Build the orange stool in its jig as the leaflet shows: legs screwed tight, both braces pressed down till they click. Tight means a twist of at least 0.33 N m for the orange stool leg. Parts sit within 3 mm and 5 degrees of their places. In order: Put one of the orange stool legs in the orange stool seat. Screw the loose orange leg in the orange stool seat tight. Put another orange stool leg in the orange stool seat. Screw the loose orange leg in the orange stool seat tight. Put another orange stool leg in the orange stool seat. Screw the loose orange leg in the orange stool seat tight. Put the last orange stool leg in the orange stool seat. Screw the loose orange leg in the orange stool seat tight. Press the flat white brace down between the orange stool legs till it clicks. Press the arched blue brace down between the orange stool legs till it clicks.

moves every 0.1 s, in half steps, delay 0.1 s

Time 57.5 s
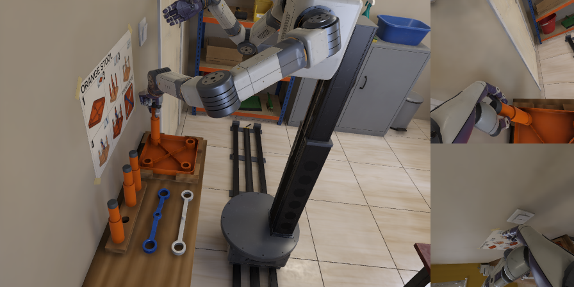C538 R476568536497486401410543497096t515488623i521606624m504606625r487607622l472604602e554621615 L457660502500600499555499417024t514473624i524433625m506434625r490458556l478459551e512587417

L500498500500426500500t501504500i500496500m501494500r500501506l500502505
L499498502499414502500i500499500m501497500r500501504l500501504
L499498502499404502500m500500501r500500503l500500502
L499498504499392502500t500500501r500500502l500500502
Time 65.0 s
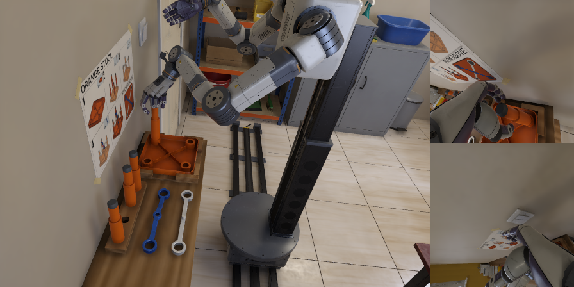C538 R476568536497486401410543497096t515488623i521606624m504606625r487607622l472604602e553621615 L457654501499600501579500562054t516488624i524418625m506419625r490460565l479461559e517612443

L527504401515486518500
L533520391516484520500e572512387
L531520390518484523500e578502389
L529522389518484523500e582492395
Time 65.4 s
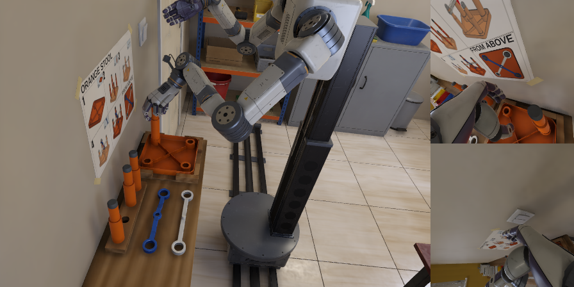C538 R476568536497486401410543497096t515488623i521606624m504606625r487607622l472604602e553621615 L461652483486599510573503568054t515488624i524418625m506419625r490460566l479461560e527613423

L525522388518482523500e587484401
L521524389518482523500e584476408
L517524388518484523500e581466416
L511524387518484523500e576462426
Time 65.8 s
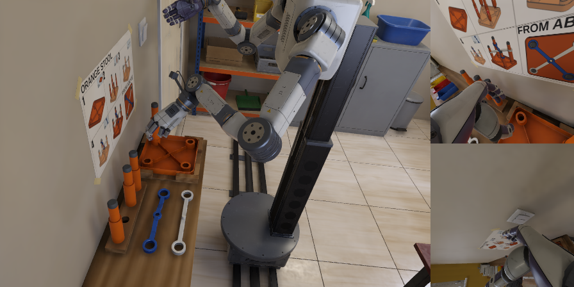C538 R476568536497486401410543497096t515488623i521606624m504606625r487607622l472604602e553621615 L466656460469593519563505577054t515488624i524418625m506419625r490460566l479461560e544610402

L504522387518482523500e570458437
L498524387518482523500e560458448
L493522390518484523500e550460458
L491526389518484523500e544468469
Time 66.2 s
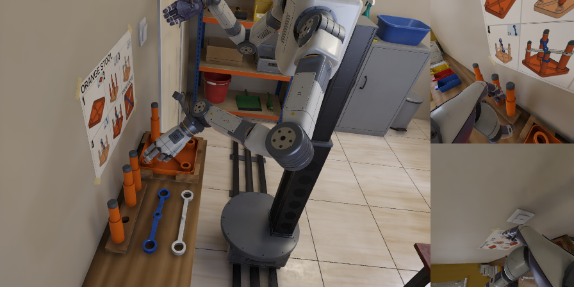C538 R476568536497486401410543497096t515488623i521606624m504606625r487607622l472604602e553621615 L466660440453585525554505584054t515488624i524418625m506419625r490460566l479461560e558602389

L489526397516484522500e534478480
L483530412514486520500
L476534435511488517500
L472534463507492511500e511542523
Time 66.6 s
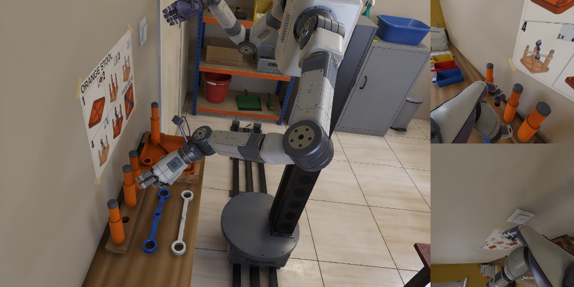C538 R476568536497486401410543497096t515488623i521606624m504606625r487607622l472604602e553621615 L463666416436572529543501590054t515488624i524418625m506419625r490460566l479461560e566597384

L474528489502496505500e509548529
L485518499e507536522
Le506520513
hold
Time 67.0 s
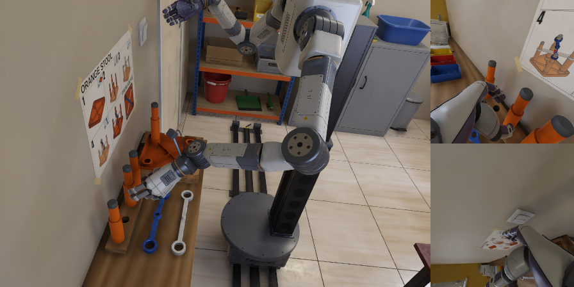C538 R476568536497486401410543497096t515488623i521606624m504606625r487607622l472604602e553621615 L458671412432567529540500592054t515488624i524418625m506419625r490460566l479461560e567605388

L500500500e506510506
hold
hold
hold
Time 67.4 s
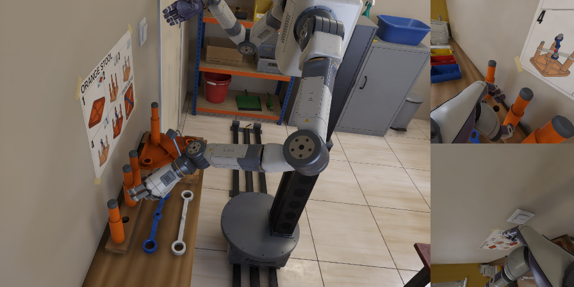C538 R476568536497486401410543497096t515488623i521606624m504606625r487607622l472604602e553621615 L458672412432567529540500592054t515488624i524418625m506419625r490460566l479461560e569607389

L488510504502500501500
L478522509
L471530516
L470532515500498500500
